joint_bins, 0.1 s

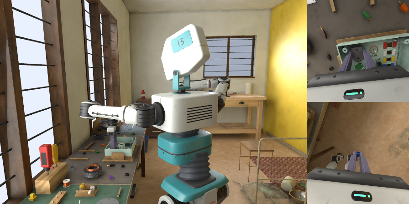R joints 130 59 -119 120 110 -86 67, 379 -261 201, 0 0 -100, -20 -98 0, 13. L joints 94 40 -106 90 93 -77 104, 508 219 54, 0 0 -100, 82 -58 0, 39. Torso joints 367. Base. Camera -743 705 576, 83 -54 -15, -55 -84 -2

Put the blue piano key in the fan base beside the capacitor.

128 128 128 128 128 128 128 0 128 128 128 128 128 128 128 99 128 128 128 128
